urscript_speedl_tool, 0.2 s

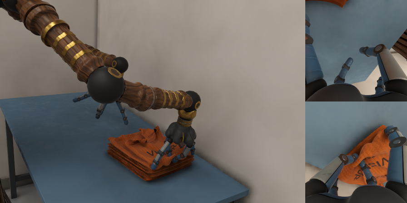R 139 611 1159, -12 98 13, -64 -18 75, 1, tips 0 -3 178, 116 0 177, 0 18 176, -116 0 177. L -237 539 1461, -34 94 2, -8 0 -100, 36, tips 0 28 178, 145 0 157, 0 -28 179, -143 0 161. Base. Camera 1489, 2 30 96, 100 -7 0

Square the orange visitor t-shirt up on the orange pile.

speedl(in_tool([0.001, -0.008, -0.026, -0.01, 0.00, 0.00]), a=5) # right
rq_move(255) # right
set_thumb([0.000, 0.000, 0.000]) # right
set_index([0.000, 0.000, 0.000]) # right
set_middle([0.000, 0.000, 0.000]) # right
set_ring([0.000, 0.000, 0.000]) # right
speedl(in_tool([0.000, 0.000, 0.000, 0.00, 0.00, 0.00]), a=5) # left
rq_move(208) # left
set_thumb([0.000, 0.000, 0.000]) # left
set_index([0.000, 0.000, 0.000]) # left
set_middle([0.000, 0.000, 0.000]) # left
set_ring([0.000, 0.000, 0.000]) # left
set_base([0.000, 0.000, 0.00])
